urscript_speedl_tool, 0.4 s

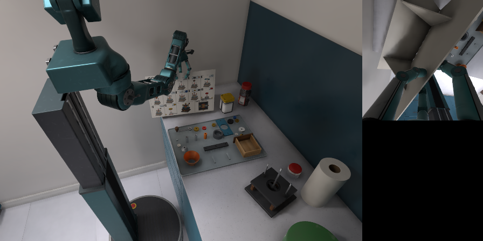R -29 683 1130, 2 99 -16, 12 -16 -98, 27, tips 0 2 148, 27 15 154, -28 16 154. Base. Camera 991, -3 68 73, 100 4 0

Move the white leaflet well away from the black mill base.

speedl(in_tool([0.003, -0.018, 0.054, 0.02, 0.00, -0.01]), a=5)
rq_move(209)
set_thumb([0.000, 0.000, 0.000])
set_index([0.000, 0.000, 0.000])
set_middle([0.000, 0.000, 0.000])
set_base([0.000, 0.000, 0.000])
